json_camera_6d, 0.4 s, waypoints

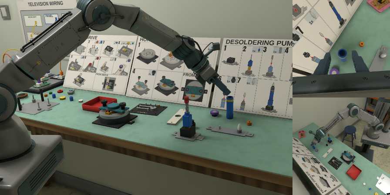R 290 -31 1275, 72 65 25, 3 33 -94, 49. Base. Camera 518, -8 -94 -32
{"arm": {"position": [0.290, -0.031, 1.275], "rotation": [0.695, -0.686, -0.214, 0.032, 0.327, -0.944], "gripper": 0.049}, "base": [0.000, 0.000, 0.000]}

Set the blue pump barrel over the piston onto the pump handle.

{"arm": {"position": [0.311, 0.008, 1.284], "rotation": [0.692, -0.689, -0.215, 0.033, 0.328, -0.944], "gripper": 0.049}, "base": [0.000, 0.000, 0.000]}
